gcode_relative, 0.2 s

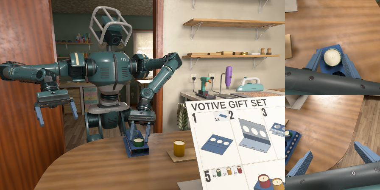R 469 -329 157, 65 17 -74, 25 -97 0, 110. L 570 -45 56, 51 -43 -75, -64 -77 0, 53. Base. Camera 1172 -317 362, -89 43 -18, 44 90 -1

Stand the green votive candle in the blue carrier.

T2 G91 G1 X0.0 Y0.0 Z0.0 A0.0 B0.0 C0.0 S56.4
